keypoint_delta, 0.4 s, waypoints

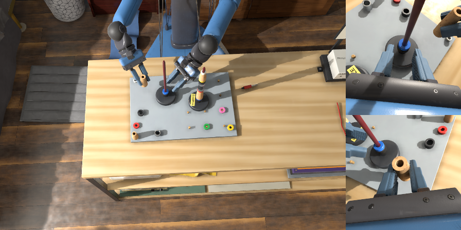R -128 1204 635, 42 64 -64, -83 0 -55, 27. L -7 1207 616, -62 64 -45, -58 0 81, 37. Base. Camera 1290, 0 93 37, 100 0 0

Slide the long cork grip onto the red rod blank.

R512355499504493502550494526 L603457545506500482515500489 B500500500
